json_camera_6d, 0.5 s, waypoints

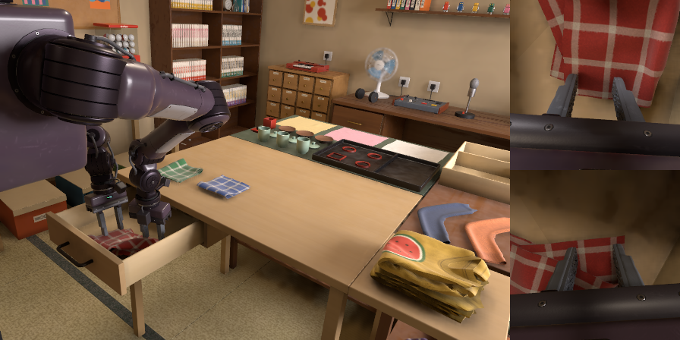R -306 200 1113, -3 87 50, 96 16 -22, 41. L -438 180 1137, 8 96 27, -66 25 -71, 41. Base. Camera 1332, 6 -92 -39
{"right": {"position": [-0.306, 0.200, 1.113], "rotation": [0.273, -0.471, 0.839, 0.962, 0.158, -0.225], "gripper": 0.041}, "left": {"position": [-0.438, 0.180, 1.137], "rotation": [0.749, 0.118, -0.652, -0.657, 0.254, -0.710], "gripper": 0.041}, "base": [0.000, 0.000, 0.000]}

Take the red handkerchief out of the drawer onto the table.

{"right": {"position": [-0.306, 0.204, 1.116], "rotation": [0.274, -0.471, 0.838, 0.961, 0.158, -0.225], "gripper": 0.041}, "left": {"position": [-0.438, 0.181, 1.137], "rotation": [0.750, 0.118, -0.651, -0.657, 0.255, -0.710], "gripper": 0.041}, "base": [0.000, 0.000, 0.000]}
